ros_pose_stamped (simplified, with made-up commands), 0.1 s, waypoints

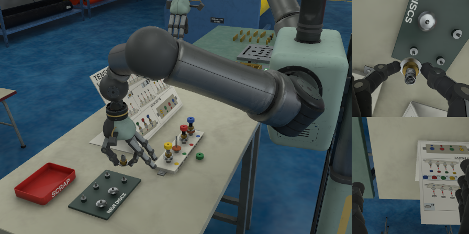R 528 -398 304, 0 0 -100, 0 100 0, 126, tips 0 -75 145, 23 74 147, 0 74 147, -23 74 147. L 517 212 87, -4 0 -100, 98 17 -4, 26, tips 0 23 145, 23 -93 137, 0 -20 146, -23 -87 140. Base. Camera 89 1028 701, 27 -84 -46, -95 -30 -1
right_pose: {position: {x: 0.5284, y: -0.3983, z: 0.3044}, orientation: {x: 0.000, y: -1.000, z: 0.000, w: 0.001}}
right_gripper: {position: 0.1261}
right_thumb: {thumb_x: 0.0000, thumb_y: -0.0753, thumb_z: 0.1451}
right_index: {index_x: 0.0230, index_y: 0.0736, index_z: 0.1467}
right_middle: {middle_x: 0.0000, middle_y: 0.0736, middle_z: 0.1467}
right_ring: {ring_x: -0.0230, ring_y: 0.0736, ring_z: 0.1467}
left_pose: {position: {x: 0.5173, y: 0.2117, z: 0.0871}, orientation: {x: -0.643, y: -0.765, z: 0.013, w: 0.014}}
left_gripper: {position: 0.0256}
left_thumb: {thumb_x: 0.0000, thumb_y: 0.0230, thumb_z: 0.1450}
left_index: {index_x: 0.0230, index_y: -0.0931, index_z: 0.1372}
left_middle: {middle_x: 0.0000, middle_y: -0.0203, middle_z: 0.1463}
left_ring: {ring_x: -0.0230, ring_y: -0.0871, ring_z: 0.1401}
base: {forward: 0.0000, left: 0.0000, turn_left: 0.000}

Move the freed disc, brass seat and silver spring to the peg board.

right_pose: {position: {x: 0.5281, y: -0.3990, z: 0.3043}, orientation: {x: 0.000, y: -1.000, z: -0.001, w: 0.001}}
left_pose: {position: {x: 0.5179, y: 0.2140, z: 0.0755}, orientation: {x: -0.638, y: -0.770, z: 0.008, w: 0.013}}
left_gripper: {position: 0.0106}
left_thumb: {thumb_x: 0.0000, thumb_y: 0.0187, thumb_z: 0.1431}
left_index: {index_x: 0.0230, index_y: -0.0937, index_z: 0.1370}
left_middle: {middle_x: 0.0000, middle_y: -0.0134, middle_z: 0.1444}
left_ring: {ring_x: -0.0230, ring_y: -0.0878, ring_z: 0.1401}
base: {forward: 0.0004, left: -0.0005, turn_left: 0.000}
